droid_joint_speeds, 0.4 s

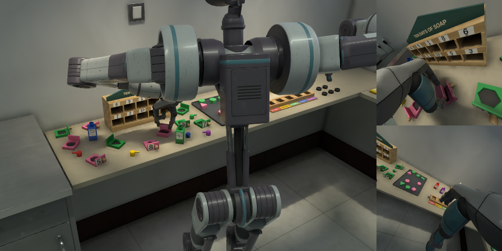R joints 81 122 -69 135 98 -41 1, 386 -513 326, -1 0 -100, 97 23 -1, 119, tips 21 -14 152, 30 130 154, 6 130 155. L joints 87 44 -101 129 45 -114 153, 489 180 55, -1 0 -100, -42 -91 1, 23, tips 21 -28 153, 22 -86 154, 9 -55 79. Torso joints 508. Camera -1004 349 897, 85 -16 -49, -18 -98 2

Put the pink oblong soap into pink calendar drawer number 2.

[0.00, 0.00, 0.00, 0.00, 0.00, 0.00, 0.00, 0.00, 0.000, 0.000, 0.000, 0.000, 0.000, 0.000, 0.000, 0.000, 0.000, -0.06, 0.00, -0.01, -0.06, -0.06, 0.06, 0.01, 0.92, -0.003, 0.048, 0.009, -0.006, -0.043, 0.008, 0.000, 0.000, 0.002, 0.000]
